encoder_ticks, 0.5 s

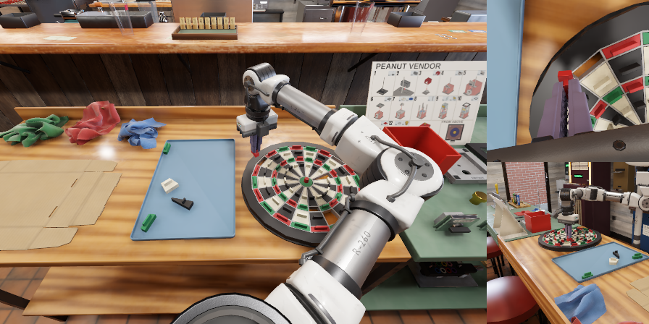R joints 61 97 -82 94 -82 96 16, 760 -124 88, 1 0 -100, 30 -95 0, 4. Torso joints 591. Base. Camera 251 -12 527, 71 -10 -69, -14 -99 0
2743,3156,1111,3120,1110,3146,2235,4,591,0,0,2048

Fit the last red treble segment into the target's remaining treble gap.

3021,3138,1148,3343,1137,3156,1718,0,590,0,0,2048
